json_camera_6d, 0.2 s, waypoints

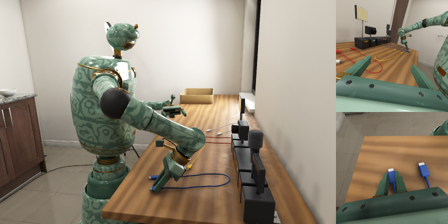R -39 262 818, -59 80 13, -11 -24 96, 19. L 44 20 1388, 21 30 -93, -98 8 -20, 110. Base. Camera 468, -3 -97 -24
{"right": {"position": [-0.039, 0.262, 0.818], "rotation": [-0.800, -0.553, -0.233, -0.113, -0.243, 0.963], "gripper": 0.019}, "left": {"position": [0.044, 0.020, 1.388], "rotation": [-0.015, -0.951, -0.310, -0.977, 0.080, -0.197], "gripper": 0.110}, "base": [0.000, 0.000, 0.000]}

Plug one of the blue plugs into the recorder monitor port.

{"right": {"position": [-0.037, 0.236, 0.813], "rotation": [-0.803, -0.524, -0.284, -0.182, -0.237, 0.954], "gripper": 0.000}, "left": {"position": [0.043, 0.020, 1.388], "rotation": [-0.015, -0.951, -0.310, -0.977, 0.080, -0.197], "gripper": 0.110}, "base": [0.000, 0.000, 0.000]}
